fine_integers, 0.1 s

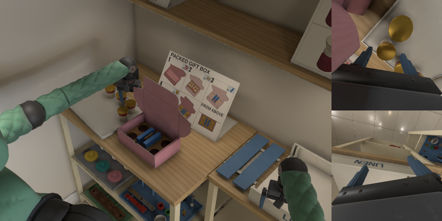R 599 -673 136, 0 0 -100, -1 100 0, 110. L 1030 108 79, 0 0 -100, -11 99 0, 77. Base. Camera -239 -563 1225, 71 27 -65, 36 -93 0
59862,-67277,13556,81,-31367,-48,11000,102986,10773,7916,1720,-31341,11,7748,0,0,0

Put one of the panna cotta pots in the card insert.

59854,-67236,13592,84,-31367,-51,11000,102937,10809,7008,1728,-31357,16,7748,2,-1,-2
